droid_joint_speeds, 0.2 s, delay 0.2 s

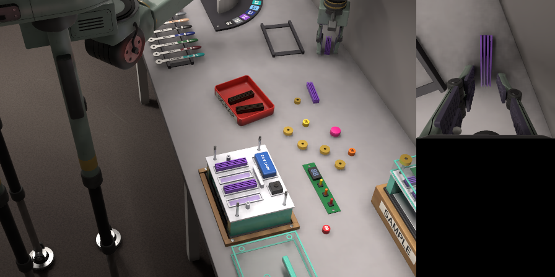R joints -42 96 93 69 84 89 91, 858 81 25, 2 0 -100, 88 -47 2, 34. Torso joints 618. Base. Camera 110 -1181 1135, 20 66 -73, 96 -28 0

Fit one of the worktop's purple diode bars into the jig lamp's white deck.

[0.00, 0.00, 0.00, 0.00, 0.00, 0.00, -0.01, 0.90, 0.000, 0.000, 0.000, 0.00]
